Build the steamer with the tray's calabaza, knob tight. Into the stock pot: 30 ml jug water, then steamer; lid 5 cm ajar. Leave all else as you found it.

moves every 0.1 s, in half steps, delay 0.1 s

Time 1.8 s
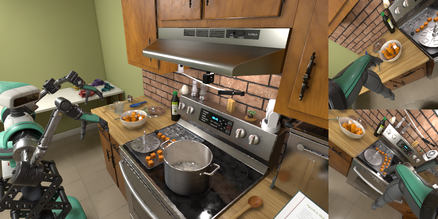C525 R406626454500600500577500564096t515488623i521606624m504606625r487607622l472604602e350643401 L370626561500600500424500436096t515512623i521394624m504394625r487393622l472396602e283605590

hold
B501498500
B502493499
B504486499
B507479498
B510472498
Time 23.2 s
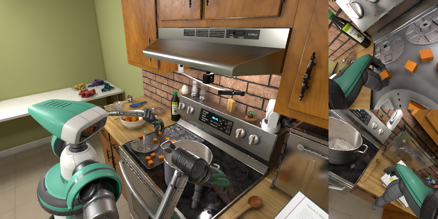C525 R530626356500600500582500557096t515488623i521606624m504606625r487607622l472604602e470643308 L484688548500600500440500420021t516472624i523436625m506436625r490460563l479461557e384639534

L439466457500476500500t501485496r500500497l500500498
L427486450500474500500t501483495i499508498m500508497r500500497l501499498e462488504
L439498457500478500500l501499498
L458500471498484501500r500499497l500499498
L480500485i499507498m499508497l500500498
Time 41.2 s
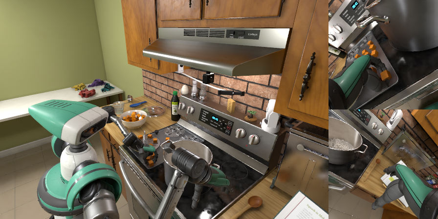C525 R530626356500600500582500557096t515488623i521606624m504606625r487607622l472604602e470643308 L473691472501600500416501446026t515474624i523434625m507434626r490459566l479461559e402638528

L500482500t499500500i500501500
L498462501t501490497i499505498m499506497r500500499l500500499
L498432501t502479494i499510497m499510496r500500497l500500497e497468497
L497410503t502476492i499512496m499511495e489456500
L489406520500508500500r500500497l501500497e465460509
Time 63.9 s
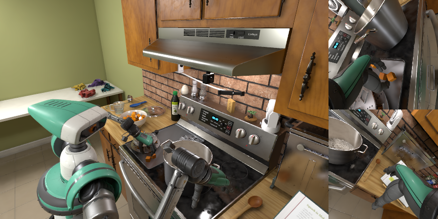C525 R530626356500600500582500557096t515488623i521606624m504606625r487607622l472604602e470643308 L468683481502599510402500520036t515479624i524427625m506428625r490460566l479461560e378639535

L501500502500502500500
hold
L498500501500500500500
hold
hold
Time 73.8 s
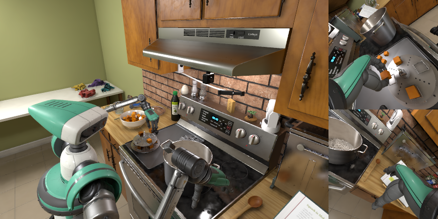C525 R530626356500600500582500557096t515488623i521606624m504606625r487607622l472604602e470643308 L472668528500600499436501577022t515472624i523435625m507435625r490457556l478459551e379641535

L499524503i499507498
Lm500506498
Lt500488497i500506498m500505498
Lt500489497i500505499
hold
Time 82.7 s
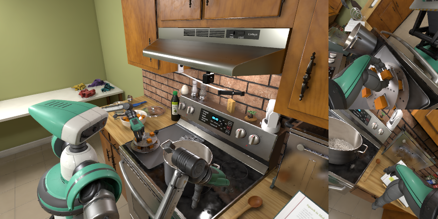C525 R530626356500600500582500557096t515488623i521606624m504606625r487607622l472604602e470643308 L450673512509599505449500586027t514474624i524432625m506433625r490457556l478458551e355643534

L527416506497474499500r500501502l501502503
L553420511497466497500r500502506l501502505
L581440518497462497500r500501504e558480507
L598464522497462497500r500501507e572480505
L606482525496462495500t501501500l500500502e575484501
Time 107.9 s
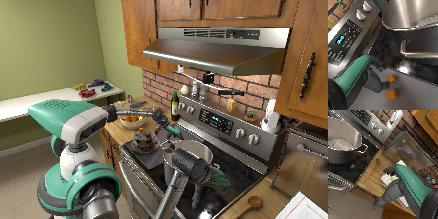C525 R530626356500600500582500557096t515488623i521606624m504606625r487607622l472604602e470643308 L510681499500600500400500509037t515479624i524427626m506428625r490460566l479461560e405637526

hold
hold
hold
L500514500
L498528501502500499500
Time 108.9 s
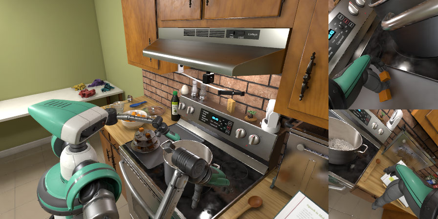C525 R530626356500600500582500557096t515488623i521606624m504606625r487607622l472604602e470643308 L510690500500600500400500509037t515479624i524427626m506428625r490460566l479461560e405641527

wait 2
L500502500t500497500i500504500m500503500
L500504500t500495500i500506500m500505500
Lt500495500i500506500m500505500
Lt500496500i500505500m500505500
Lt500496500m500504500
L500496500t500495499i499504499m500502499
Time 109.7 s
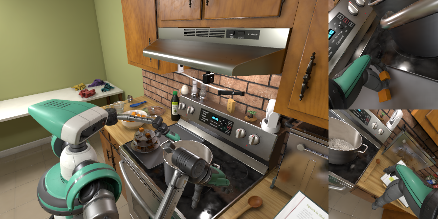C525 R530626356500600500582500557096t515488623i521606624m504606625r487607622l472604602e470643308 L510691500500600500400500509025t515474624i524434626m506434625r490460566l479461560e405641527

L500482500t501484495i499509497m500506497r500500498l500500498e500486500
L498460501500504500500t502475491i498513495m500511495r500500497l501500497e500478500
L494428505500514500500t502479493i499511496m500509496r500500497e496474502
L485404511500528500500i498512497m499510497r500500497l501499497e493476503
L466402522500538500500r500500497e478478510
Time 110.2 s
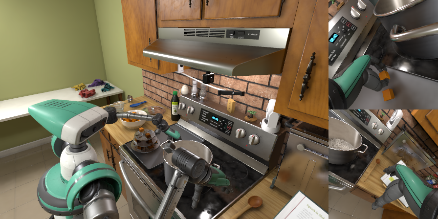C525 R530626356500600500582500557096t515488623i521606624m504606625r487607622l472604602e470643308 L510681500500600500401500516021t515471624i524436625m507435624r490460563l479461557e404637527

L446414535500544500500t502481494i498511497r500500497l500500498e465484516
L425438552498546501500t502483495i499510497m500508497r500500497l500500498e451498522
L413462559498546501500t502486496i499508497m500506497l500500498e443506524
L406484564499546503500t502488497i499507498m500505498r500499498l500499498
L404494565501546502500t501489497l500499498
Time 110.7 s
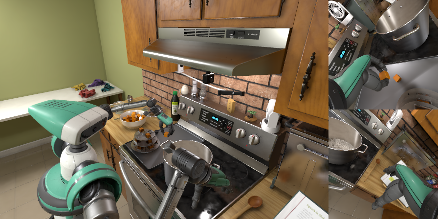C525 R530626356500600500582500557096t515488623i521606624m504606625r487607622l472604602e470643308 L495664510501600500413501548021t515472624i524436625m506435625r491460559l479460554e394635531

L404500565499546503500r499499498
L409502561499544503500r499499499l500499499
L427502548499534503500l500499499
L449502534499524503500t501488497r500498499
L475502518e492496501
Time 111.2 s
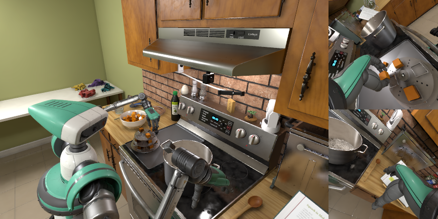C525 R530626356500600500582500557096t515488623i521606624m504606625r487607622l472604602e470643308 L471663525501600500438501578022t515472624i524436625m506435625r490458557l478458551e380640535

L492502506501504502500
hold
hold
hold
L498506496
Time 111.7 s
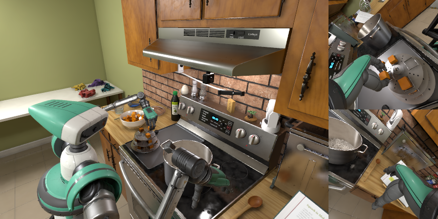C525 R530626356500600500582500557096t515488623i521606624m504606625r487607622l472604602e470643308 L469664527500600500441500580022t515472624i524436625m506435625r490457556l478458551e379639535

L499514494
L499518494
L498516496
L498510501
hold
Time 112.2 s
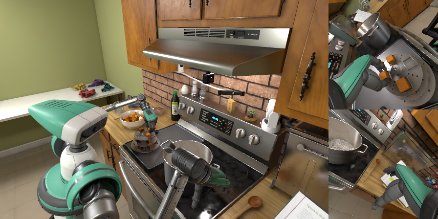C525 R530626356500600500582500557096t515488623i521606624m504606625r487607622l472604602e470643308 L469667526500600500441500580022t515472624i524436625m506435625r490457556l478458551e378640535

L500500500
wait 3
L500502500t501494499i500504499m500503499
Lt500501500i500501500m500501500
L500502500i500499500m500499500
L500498500t500501500i500498500m500498500
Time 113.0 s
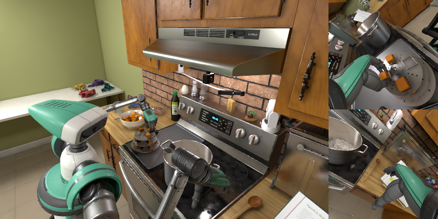C525 R530626356500600500582500557096t515488623i521606624m504606625r487607622l472604602e470643308 L469668526500600500441500580024t515474624i524435626m506435625r490457556l478458551e378640535

L499482498t500501500i500497500m500497500
L503464497500496500500t500502500i500497500m500497500
L522462486500478500500t500505500i500494500m500495500r500502503l501502502
L544474471500456500500t500504500r500503504l500501503
L561486459500444500500m500497500r500502506l500502506e512480497
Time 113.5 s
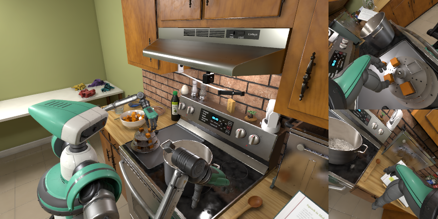C525 R530626356500600500582500557096t515488623i521606624m504606625r487607622l472604602e470643308 L474662523500600500429500570035t515478624i524429626m506429625r490459558l478459553e380638535

L565496455500440500500l500501504
L567500454499438498500
L567508454501440497500r500500502l501500502
L567524454501450497500r500500502
L565546455500462500500r500500502l500500502
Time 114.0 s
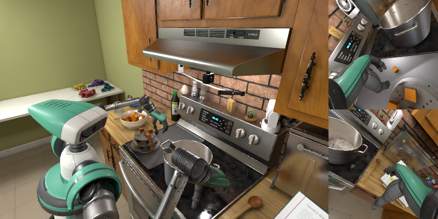C525 R530626356500600500582500557096t515488623i521606624m504606625r487607622l472604602e470643308 L491663512500600500404500527036t515479624i524428626m506428625r490460564l479461558e387634533

L552576465500478500500r500500502e535510491
L535594475
L517584488501498497500
L505560496
L500530500
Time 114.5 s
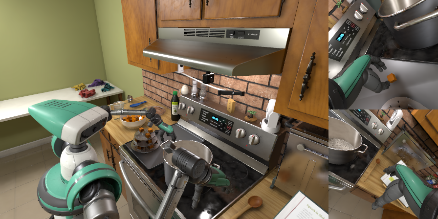C525 R530626356500600500582500557096t515488623i521606624m504606625r487607622l472604602e470643308 L499681507500600500401500517036t515479624i524428626m506428625r490460566l478461559e394638531

hold
hold
hold
L498514501
L498528501500502500500
L498536501
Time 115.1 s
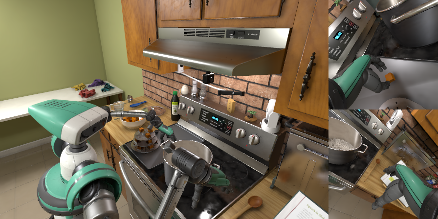C525 R530626356500600500582500557096t515488623i521606624m504606625r487607622l472604602e470643308 L499685507500600500401500517036t515479624i524428626m506428625r490460566l478461559e393641532

L498532501
L498522501
hold
hold
L500498500
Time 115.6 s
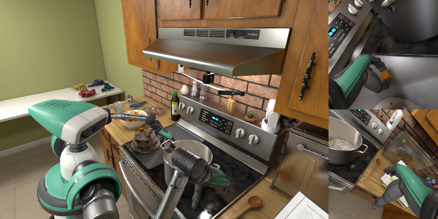C525 R530626356500600500582500557096t515488623i521606624m504606625r487607622l472604602e470643308 L499691507500600500402500518036t515479624i524428626m506428625r490460566l478461559e393643532

hold
hold
L500498500
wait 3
L500502500t500495500i500506500m500505500
hold
L500502500i500506500m500505500
Lt500496500i500504500m500505500
Lt500496500
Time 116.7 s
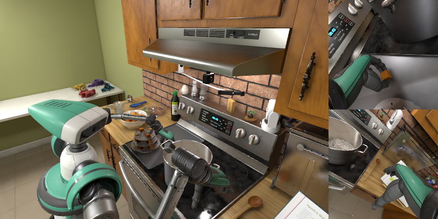C525 R530626356500600500582500557096t515488623i521606624m504606625r487607622l472604602e470643308 L499691507500600500402500518026t515474624i524434626m506433625r490460566l478461559e393643532

L500498500t501496499i499504499m500502499
L500484500t501485495i499509497m499506497r500500498l501500498
L500462500500502500500t502477492i498512496m499510496r500500497
L497430499500512500500t502479494m500508497r500500497l501499497e502472499
L491406500501522502500m500509497r500500497e504466498
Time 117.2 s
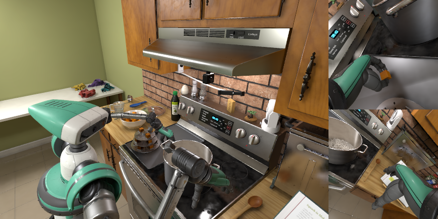C525 R530626356500600500582500557096t515488623i521606624m504606625r487607622l472604602e470643308 L499684507500600500402500521021t515471624i523436625m506435625r490460563l479460557e393640532

L479394503500530500500r500500497l500500498e496466500
L465398505498534501500t502482495r500500497l500500498
L442410508500536500500t502484495i499510497m499507497r500500497l500500498
L422428511501536502500t502486496i499509498m500506498r500499497l500499498
L404452515500536500500t502487496i499508498m500506498l500499498
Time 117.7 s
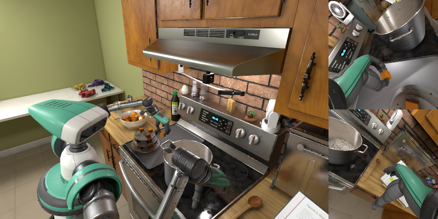C525 R530626356500600500582500557096t515488623i521606624m504606625r487607622l472604602e470643308 L490661508500600500411500546021t515472624i524436625m506436625r490460559l479460554e390635532

L395474515498538501500m500505498r500499498l500499498
L389492517499538503500t501488497i499507498
L389500517499536503500t501489497r499499499e417508507
L393512515499536503500t501488497
L405522512499534503500r500499499
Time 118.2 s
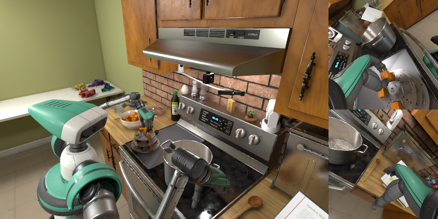C525 R530626356500600500582500557096t515488623i521606624m504606625r487607622l472604602e470643308 L460657512501600500433501574022t515472624i524436626m506435625r490458556l478458551e367637535

L438534508499524503500
L473538503499512503500
L496528500
hold
hold
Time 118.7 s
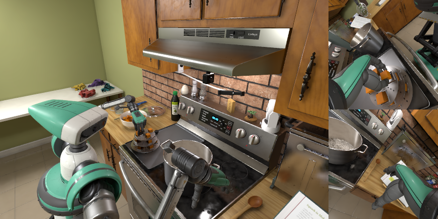C525 R530626356500600500582500557096t515488623i521606624m504606625r487607622l472604602e470643308 L452664513500600500441500581022t515472624i524436626m506435625r490458556l478458551e361640535

hold
L498506501500498500500
L497514503
L497518503500498500500
L498516501
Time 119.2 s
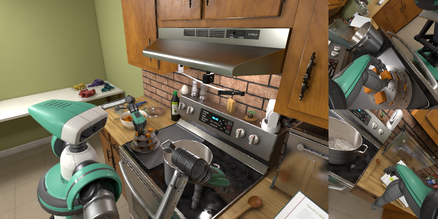C525 R530626356500600500582500557096t515488623i521606624m504606625r487607622l472604602e470643308 L452666513500600500441500580022t515472624i524436626m506435625r490458556l478458551e360640535

L500510500
hold
hold
hold
L500502500t501494499i500504499m500503499
Lt500501500i500501500m500501500
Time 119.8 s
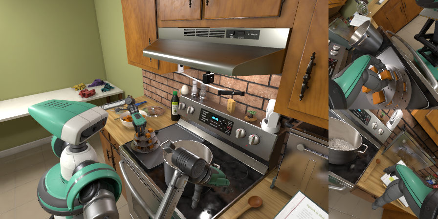C525 R530626356500600500582500557096t515488623i521606624m504606625r487607622l472604602e470643308 L452667513500600500440500580022t515473624i524436626m506435625r490458556l478458551e360641535

L500502500i500499500m500499500
L500498500t500501500i500498500m500498500
L500484500t500501500i500497500m500497500
L502464504500496500500t500502500i500497500m500497500
L513450525500478500500t500507500i500492500m500493500r500500503l500501501
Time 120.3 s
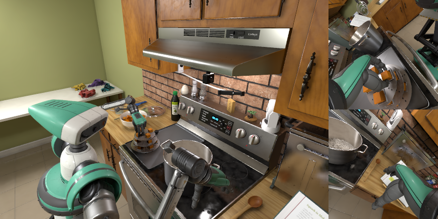C525 R530626356500600500582500557096t515488623i521606624m504606625r487607622l472604602e470643308 L452664514500600500440500580028t515475624i524433626m507432625r490458556l478458551e361640535

L529450549500460500500t500505500r500501504l501502505
L543466575500448500500r500502507l500501504
L551486589500442500500m500498500l500501503e518484501
L554500596500440500500r500500503l500500502
L554502596502440499500t501501500r500500502
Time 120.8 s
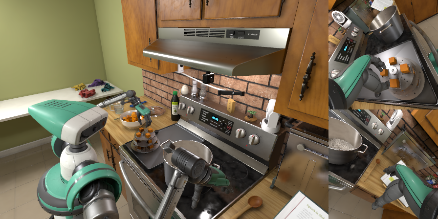C525 R530626356500600500582500557096t515488623i521606624m504606625r487607622l472604602e470643308 L463657532500600499411500546039t514480624i524426626m507426625r490460563l478460556e365636535

L554512594502440499500r500500502l500500502
L555522592502440499500
L549544585502440499500r500500502l500500502
L542564573502440499500l501500501
L531584554502440499500l501500501e504512500
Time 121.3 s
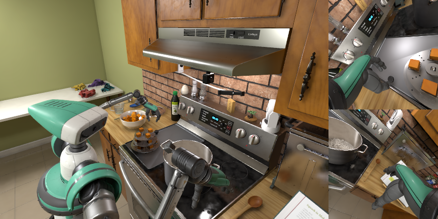C525 R530626356500600500582500557096t515488623i521606624m504606625r487607622l472604602e470643308 L475665554500600499400500495040t515481624i524426626m507426625r490460566l478460559e373637535

L519594533504444498500
L509580516504460498500
L503558503502480499500
L500530500
L497514499500498500500
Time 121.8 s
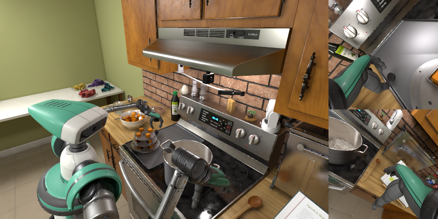C525 R530626356500600500582500557096t515488623i521606624m504606625r487607622l472604602e470643308 L478682559500600500406500466040t515481624i524426626m507426625r490460566l479461559e372641535

hold
L500500500
hold
hold
L502512495
L502524490
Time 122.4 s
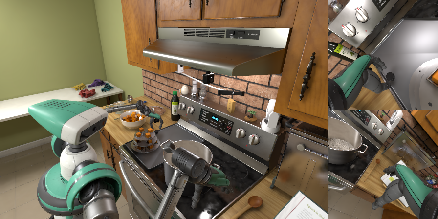C525 R530626356500600500582500557096t515488623i521606624m504606625r487607622l472604602e470643308 L478683559500600500406500466040t515481624i524426626m507426625r490460566l479461559e372641535

L502532490503500501500
L500530496
L501518497500500500500
L500508500
hold
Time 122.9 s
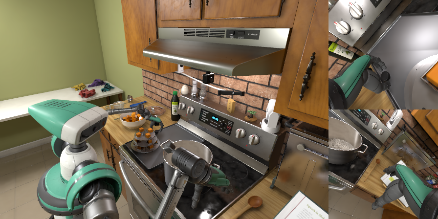C525 R530626356500600500582500557096t515488623i521606624m504606625r487607622l472604602e470643308 L479689558500600500406500466040t515481624i524426626m507426625r490460566l479461559e372643535

hold
L500500500t500498500i500504499m500502500
L500502500t500492500i500506499m500508500
Lt500490500i500505500m500510500
Lt500496500i500504500m500505500
L500500500t500502500i500504500m500499500
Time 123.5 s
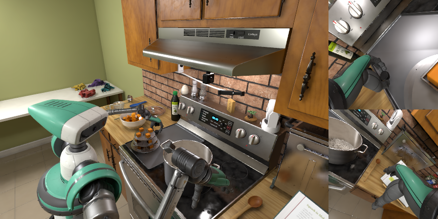C525 R530626356500600500582500557096t515488623i521606624m504606625r487607622l472604602e470643308 L479690558500600500406500466028t515474624i524431625m507433625r490460566l479461559e372643535

Lt500495499i499501500m500503499r500500499
Lt501483495i499506498m499509497r500500497l500500498
L498496501t502473491i498511497m499514495
L498480501t501480494i499509497m499511496r500500497l501500497
L500460500500494500500m500511496r500500497
